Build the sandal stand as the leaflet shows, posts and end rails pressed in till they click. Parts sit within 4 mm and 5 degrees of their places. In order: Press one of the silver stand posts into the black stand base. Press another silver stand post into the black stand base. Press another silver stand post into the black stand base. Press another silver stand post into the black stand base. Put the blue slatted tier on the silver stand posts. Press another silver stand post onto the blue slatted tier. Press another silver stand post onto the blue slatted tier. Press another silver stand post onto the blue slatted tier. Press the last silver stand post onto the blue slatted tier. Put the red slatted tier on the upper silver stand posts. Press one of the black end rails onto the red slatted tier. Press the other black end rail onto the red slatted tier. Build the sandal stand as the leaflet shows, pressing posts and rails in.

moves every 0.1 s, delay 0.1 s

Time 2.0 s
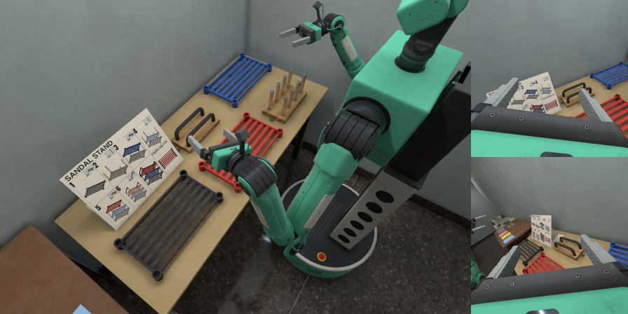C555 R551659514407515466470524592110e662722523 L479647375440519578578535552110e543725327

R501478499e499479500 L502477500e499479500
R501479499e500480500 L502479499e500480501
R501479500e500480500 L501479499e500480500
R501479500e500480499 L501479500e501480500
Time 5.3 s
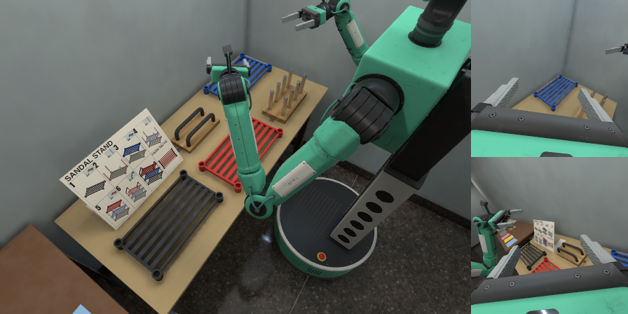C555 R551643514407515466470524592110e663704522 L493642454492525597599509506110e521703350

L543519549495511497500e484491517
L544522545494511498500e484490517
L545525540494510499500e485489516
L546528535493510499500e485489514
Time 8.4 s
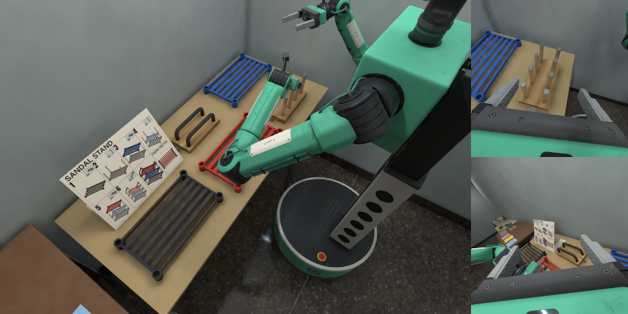C555 R551643514407515466470524592110e663704522 L556698492533561572591500459098e500685372

L500542499500500500463
L500547499
L500544499
L501533499e506506495
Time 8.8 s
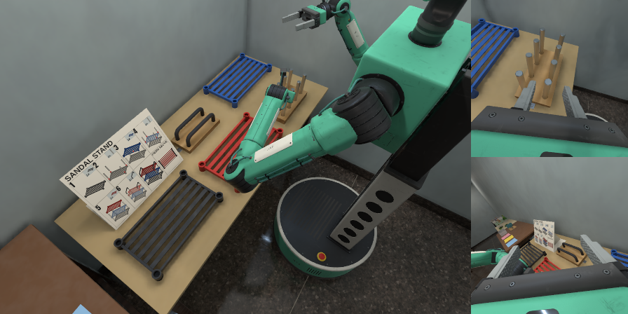C555 R551643514407515466470524592110e663704522 L556716492533561572591500459050e505691368

L501522499
L500511499
hold
hold
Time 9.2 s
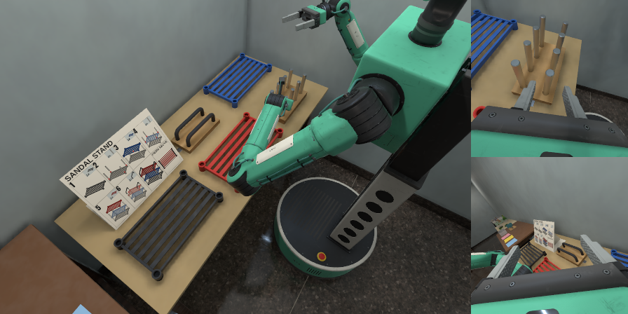C555 R551643514407515466470524592110e663704522 L556725492533561573591500459050e507693366

hold
L504505506
L507512514500500499500
L509517518499499498500
L510518520499499498500
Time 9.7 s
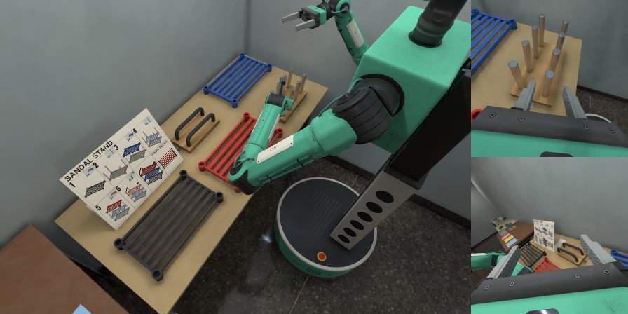C555 R551643514407515466470524592110e663704522 L557728495533561572591499459050e509694369

L509516518
L508513515
L507511513
L506509511
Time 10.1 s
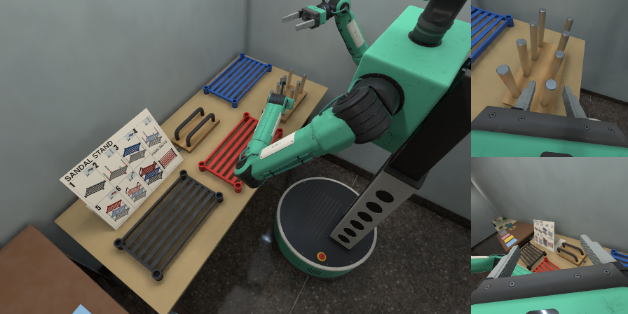C555 R551643514407515466470524592110e663704522 L561735503534561572592497460050e513698377

L504505505
hold
L500499499
L500499499500500500460
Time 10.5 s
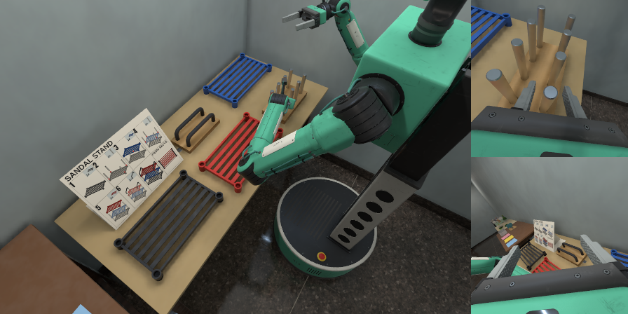C555 R551643514407515466470524592110e663704522 L563738507533561572592497460050e516700380

L500499499500500500460
L500499499500500500460
L500499499500500500472
hold
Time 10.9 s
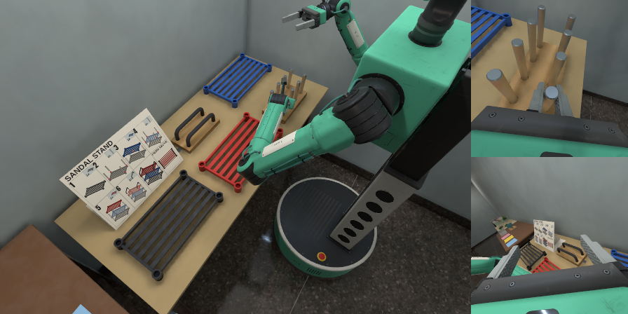C555 R551643514407515466470524592110e663704522 L562738507534561572592497460019e515700380

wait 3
L500489499
L499479498
L494475493500498500500
L486476486500496500500e489493486
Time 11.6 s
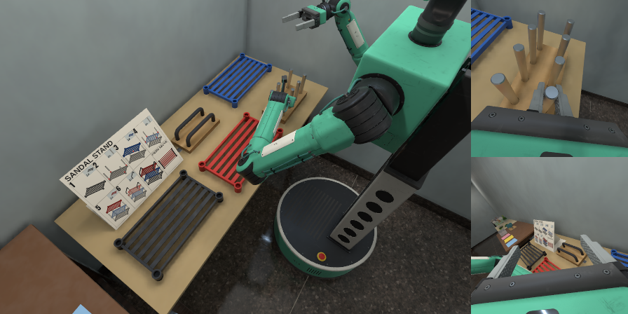C555 R551643514407515466470524592110e663704522 L562734507534561572592497460019e515699380

L474479475501493500500e486491472
L464482467501491499500e487491460
L460484463501490499500e489489455
L459485462500490500500
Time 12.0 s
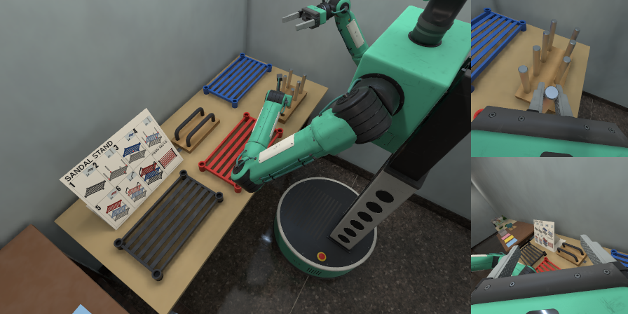C555 R551643514407515466470524592110e663704522 L552725497526560575595497469019e510696368

L460485463500490500500
L460486464500490500500
L459487463500489500500
L458488462500488499500e496479456
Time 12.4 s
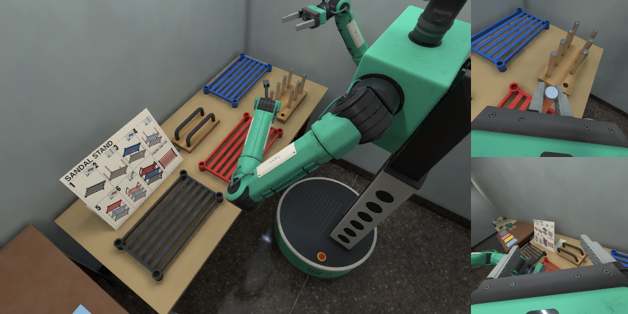C555 R551643514407515466470524592110e663704522 L534718480515560578599497484019e506689348

L458490462501487500500e498478458
L458492462501486500500e502478459
L458494462500486500500e505478461
L457496461500485500500e506478463
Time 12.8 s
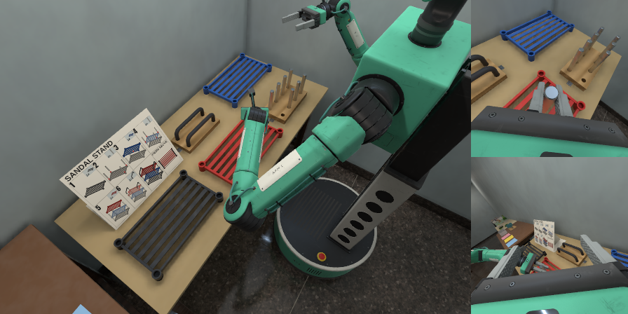C555 R551643514407515466470524592110e663704522 L515714464500560580600497503019e506680328

L458498461500484500500e508479465
L457499461500483500500e509480468
L457500461500483500500
L457500460500483500500
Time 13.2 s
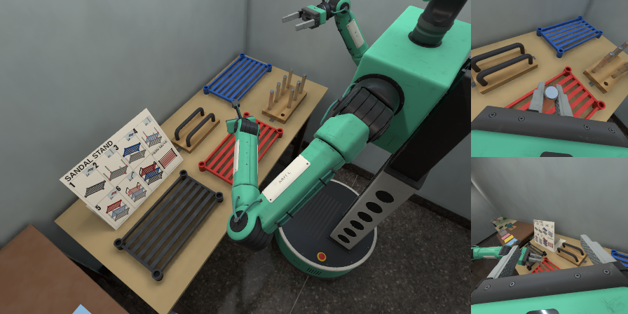C555 R551643514407515466470524592110e663704522 L496713447481560577596496526019e509670313

L457499460500483500500
L457500460500483501500e515490479
L457500459500483501500e522502481
L458500459500483500500e526512484
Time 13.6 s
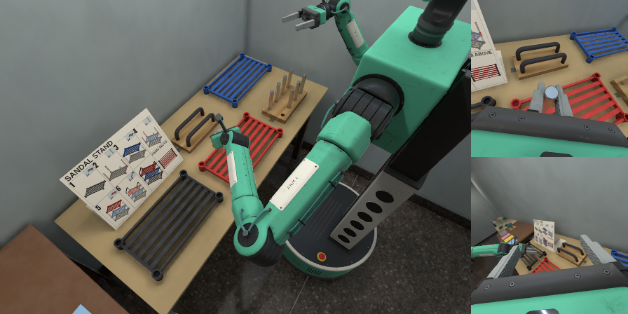C555 R551643514407515466470524592110e663704522 L477713429463560570587496549019e515662301

L458500459500483500500e527517488
L458500458500482500500e523514491
L458500458500482500500e515507493
L458501458500483500500e510504496
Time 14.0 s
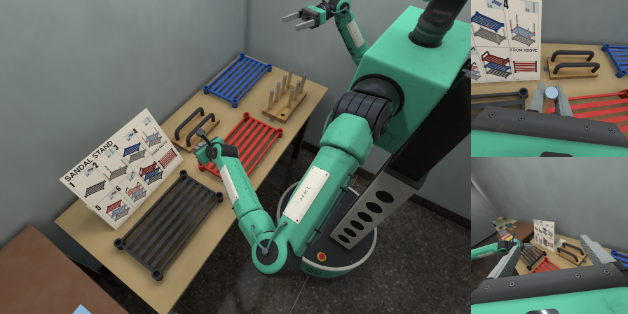C555 R551642514407515466470524592110e663704522 L459713411446560559572496569019e525666295

L459501458499483500500e507504498
L459502458499484500500e505505499
L460503459500485501500e503506501
L460504459500485501500e501505502
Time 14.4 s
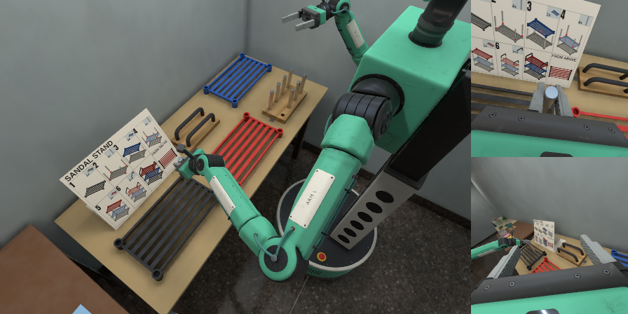C555 R551643514407515466470524592110e663704522 L440713393434560544553496585019e528666293

L461504459500486500500
L461505460500488500500
L460507460499489500500
L461508461499489500500e490501508
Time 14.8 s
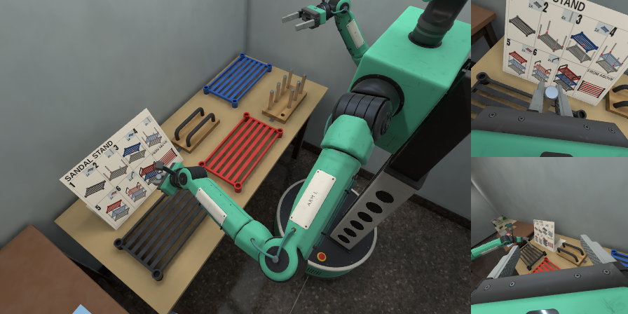C555 R551643514407515466470524592110e663704522 L422716375426560530535496594019e528668294

L461507461500489500500
L462507461500490500500
L463508462500490500500
L464508463499491501500e485505516
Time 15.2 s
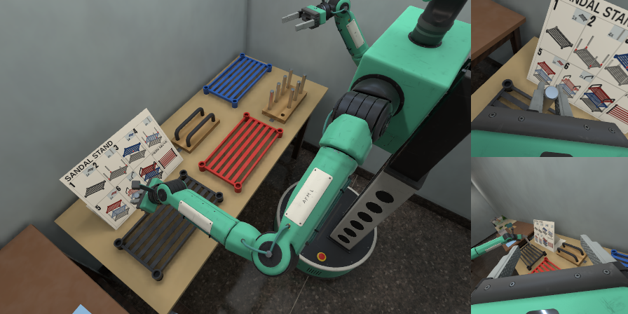C555 R551643514407515466470524592110e663704522 L404720357422560518519496598019e523668298

L472506471499493501500e486503514
L481503481500495500500
L491500490500497500500
hold
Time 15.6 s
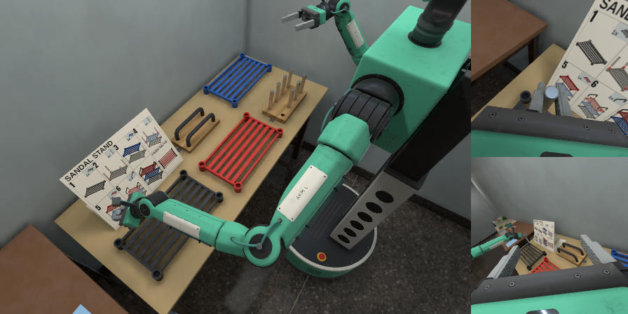C555 R551643514407515466470524592110e663704522 L391723344421560509508496600019e518670303

hold
hold
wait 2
L502498501
L502498502
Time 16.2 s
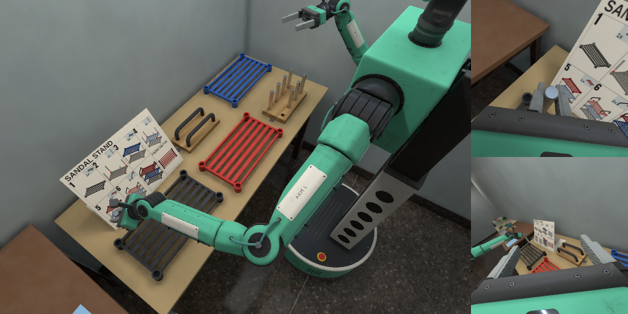C555 R551643514407515466470524592110e663704522 L390723343421560508507496600019e518670304

hold
hold
hold
L495500492
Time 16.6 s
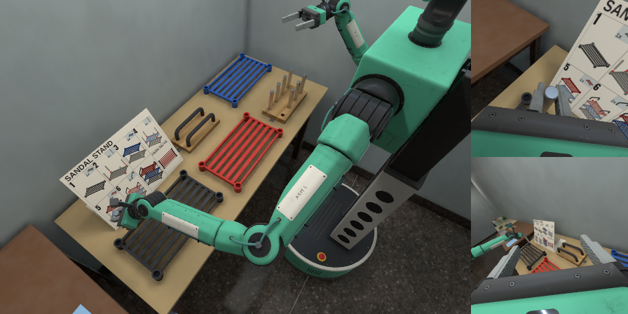C555 R551643514407515466470524592110e663704522 L391723344421560508507496600019e518670304

L487501483499500499500
L479502475
L477503472499500499500
L484508480
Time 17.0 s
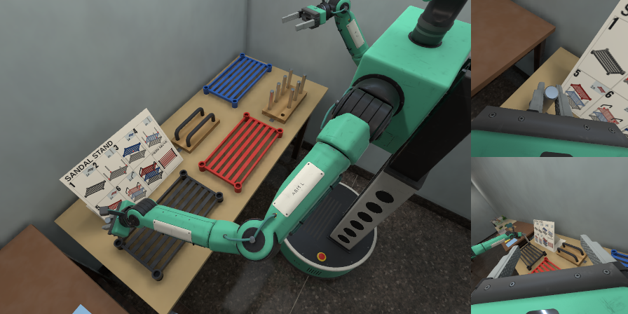C555 R551643514407515466470524592110e663704522 L383724335421561507507497600019e514668306

L493511490
L500514497
L501513500
L502516501
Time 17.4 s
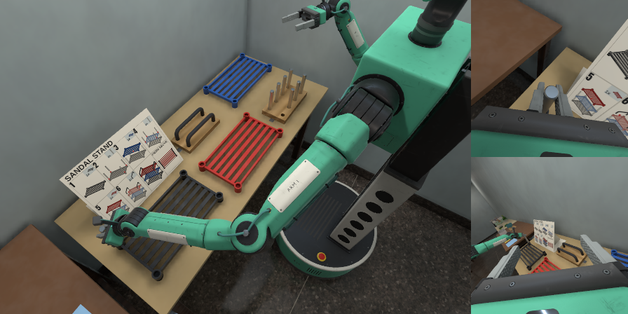C555 R551642514407515466470524592110e663704522 L380730331421562507507497600019e510668310

L501514501500501500500
L502516501
L502521501
L502522501
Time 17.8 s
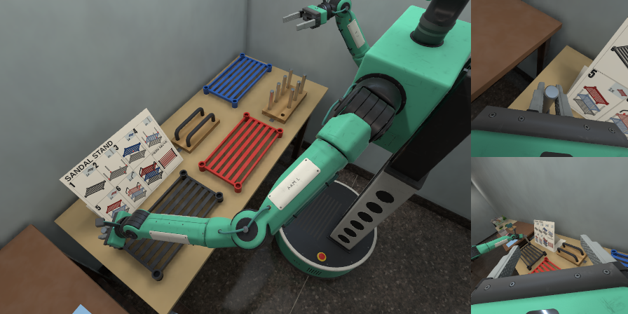C555 R552642514407515466470524592110e663704522 L380732331420560507508498600019e510670313

L501520501
L502514501
L502504500
L502497500500500498500
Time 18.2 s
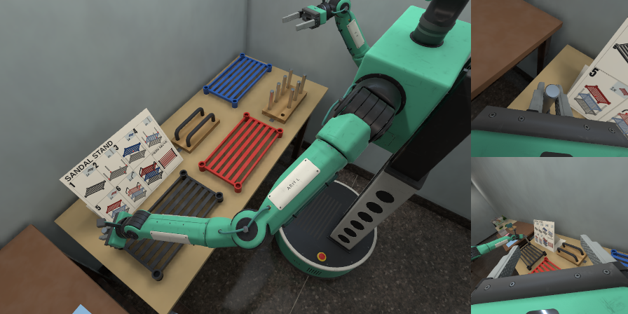C555 R551643514407515466470524592110e663704522 L380734331421560507507498600019e510671314

L502492500
L501491500
hold
hold
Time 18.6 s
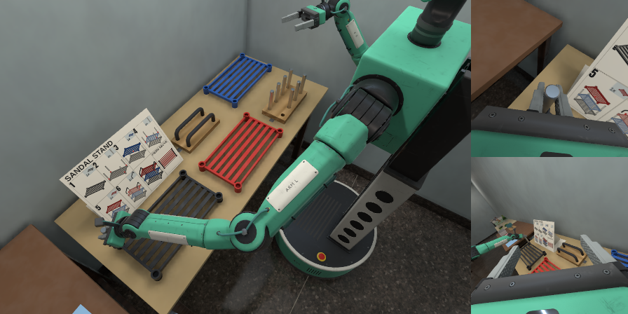C555 R551643514407515466470524592110e663704522 L380733331421561507508498600019e510670312

hold
hold
L502501501
L502503501501500499531
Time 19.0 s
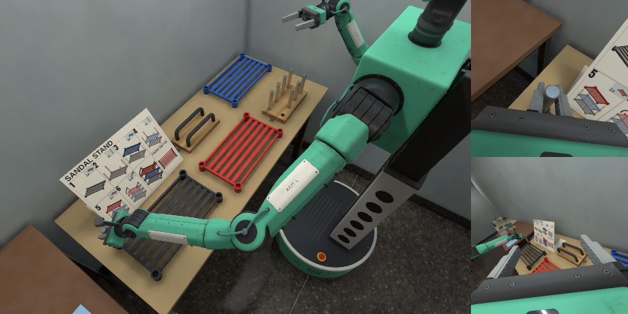C555 R551642514407515466470524592110e663704522 L380732331421561507507498600019e510670312

L503502501
hold
hold
L503498499
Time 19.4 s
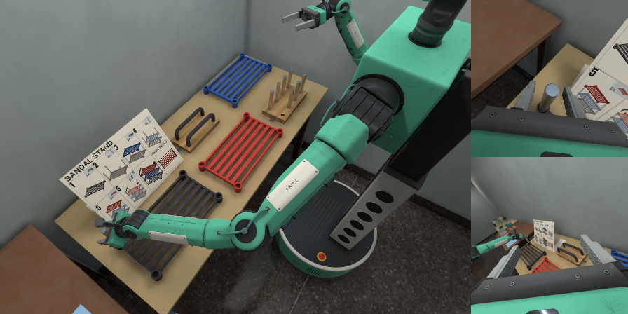C555 R551643514407515466470524592110e663704522 L380733331422562508507497600050e510670312

L510493498
L516488498
L513489498
L506495500
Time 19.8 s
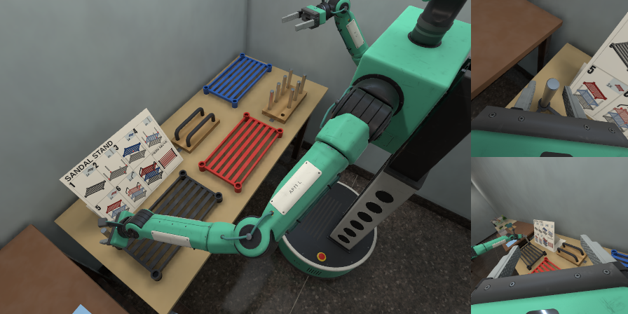C555 R551642514407515466470524592110e663704522 L384731331422562508508497600050e513668308

hold
hold
L515491502
L529483507500502501500
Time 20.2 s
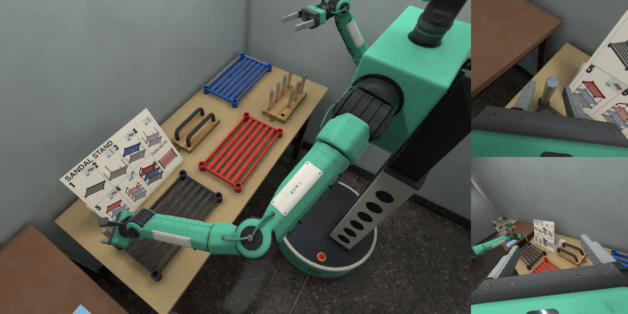C555 R551643514407515466470524592110e663704522 L385730331422562508508497600050e513668307

L536483520500506501500
L538487533500508500500e515490481
L539490540500509500500e514493485
L538490540500510500500
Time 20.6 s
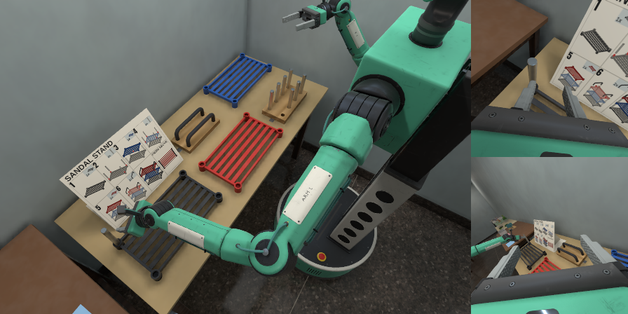C555 R551642514407515466470524592110e663704522 L400724342423562514517498599050e522663296

L538489540500510500500
L538489539500510500500
L539490540500510500500e509499493
L539491540501510500500e507498494
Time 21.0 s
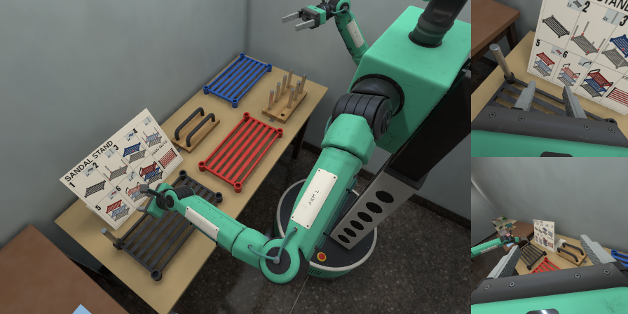C555 R551643514407515466470524592110e663704522 L416720360426562525531498595050e528662291

L539492540501511500500e505498496
L539493541500512500500e502497497
L540494541500513500500
L540495541500514500500
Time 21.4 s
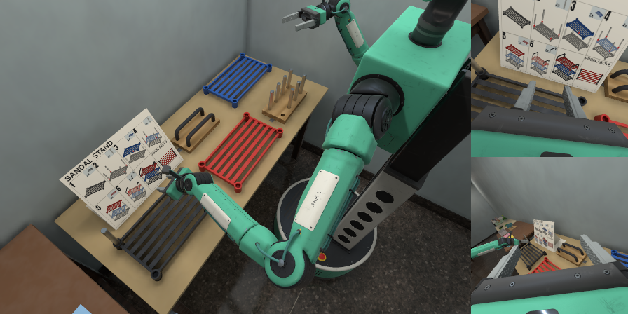C555 R551643514407515466470524592110e663704522 L433718378431562538547498588050e531662289

L540496541500515500500e501506503
L540497541500515500500e499506504
L540498541500516500500
L541497542500517500500
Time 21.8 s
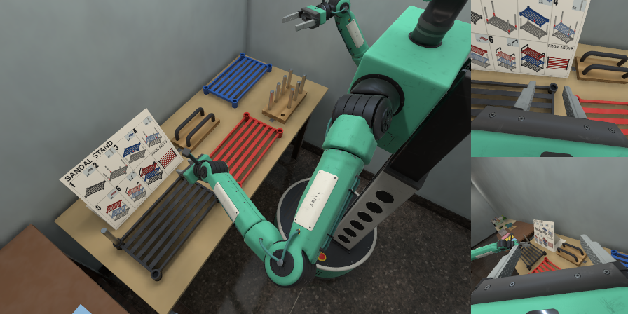C555 R551643514407515466470524592110e663704522 L450717395441562551565498576050e531664290

L541498541500516500500
L541498540500516499500e485500510
L541498541501517499500e483500512
L541498541501516500500e484505515
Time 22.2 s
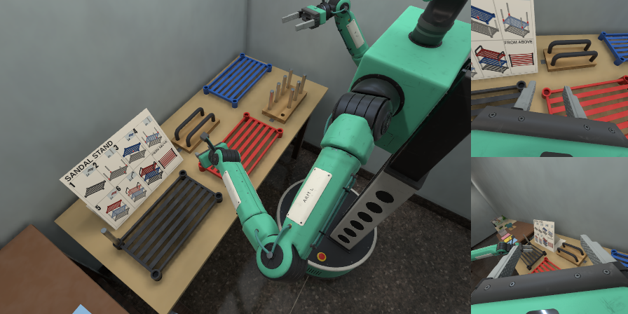C555 R551643514407515466470524592110e663704522 L468716413456563564581498558050e527665293

L542499540500516500500e486511518
L542498540500517500500e486514520
L542498540500517500500e487516523
L542499540500516500500e488519526
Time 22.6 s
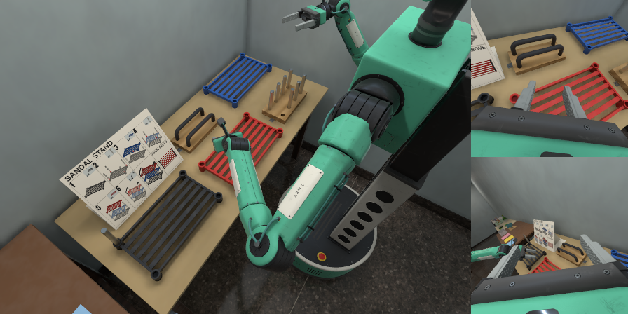C555 R551643514407515466470524592110e663704522 L485716431472562573593498537050e521669300

L542498540500516500500
L542498539500516500500
L543499539500516500500
L542500538500516500500
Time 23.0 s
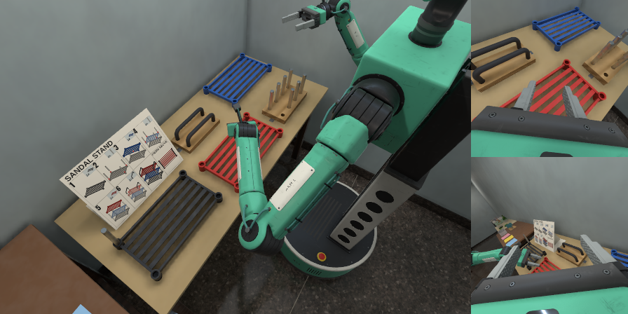C555 R551643514407515466470524592110e663704522 L503717448490563577599498514050e517679313

L542500538500515500500
L541501537499514500500e493520541
L541503537499514500500e494519543
L541504538500513500500e498519544
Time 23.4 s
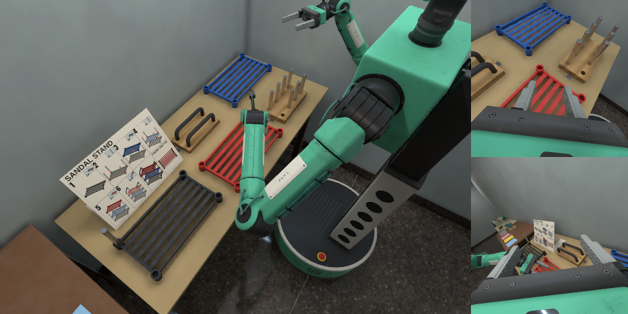C555 R551643514407515466470524592110e663704522 L520718465507563577600498492050e514689329

L541505537500511500500e502519544
L540506536500511500500e503518545
L540508536500510500500e505516545
L540508536500510500500e507514546
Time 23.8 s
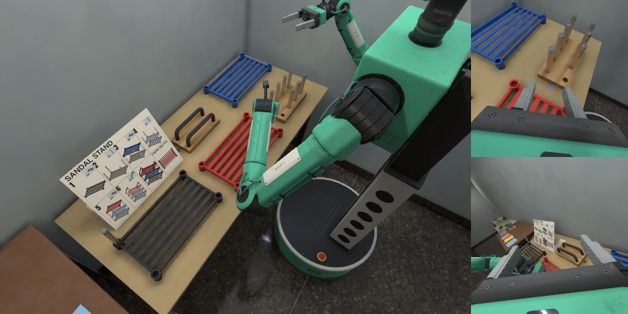C555 R551643514407515466470524592110e663704522 L538721482521563575597498475050e514697348

L539508535500510500500
L539509535500510500500
L538508535500509500500
L536508533500508500500
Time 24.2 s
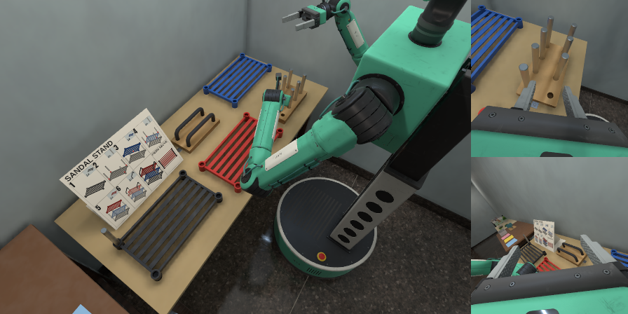C555 R551643514407515466470524592110e663704522 L555725498532563571592497461050e518702368

L530506526500507500500
L520503517500505500500
L510501507
hold
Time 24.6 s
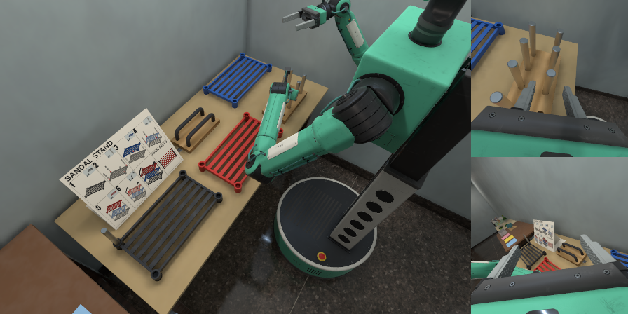C555 R551643514407515466470524592110e663704522 L566728509538563567588497452050e522704383

L500499498
hold
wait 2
L499499498
hold
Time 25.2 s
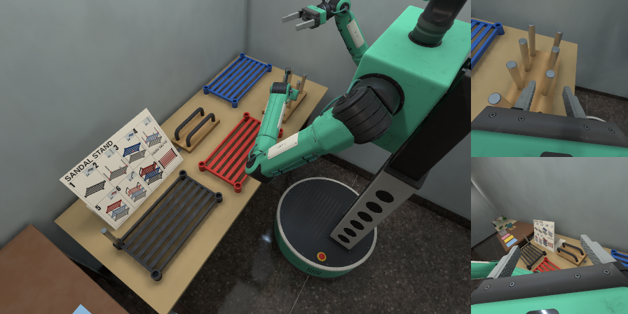C555 R551643514407515466470524592110e663704522 L566728509538563567588497453050e523704384

L499500498
hold
hold
hold
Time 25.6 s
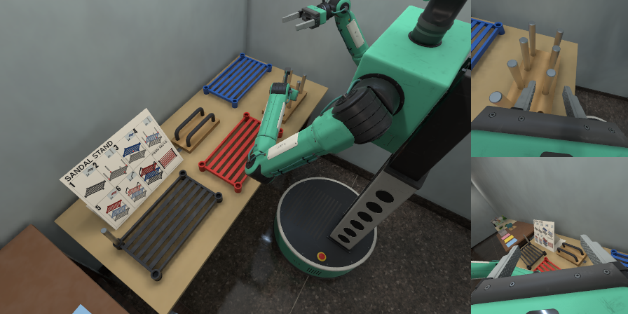C555 R551643514407515466470524592110e663704522 L565728509538563567588497453050e522704383

L504503505
L508508511500501501500
L510512515
L510513516
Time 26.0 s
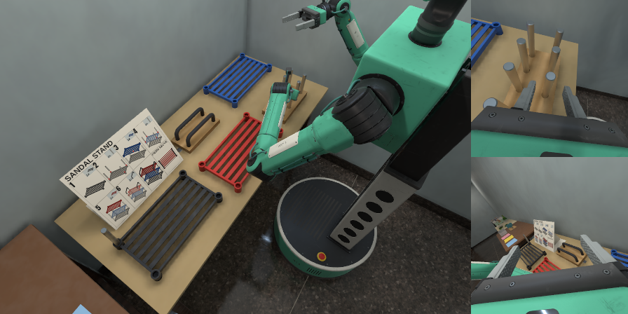C555 R551643514407515466470524592110e663704522 L568731512538563567588498452050e524705386

L509512514
L508510512
L507509510
L506507508
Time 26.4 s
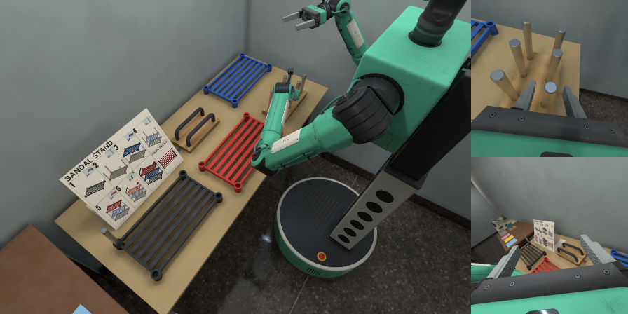C555 R551643514407515466470524592110e663704522 L571736519539563567588497452050e528706392

L503504504
L501501500
hold
L500499498500500500460
L500499498500500500460
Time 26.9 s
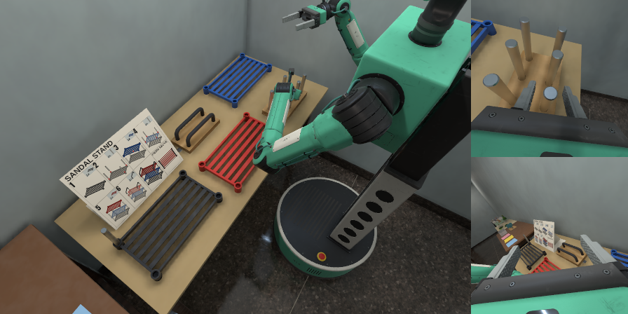C555 R551643514407515466470524592110e663704522 L572738521538563567588498452050e530706395

L500499499500500500460
L500499499501500500472
hold
hold
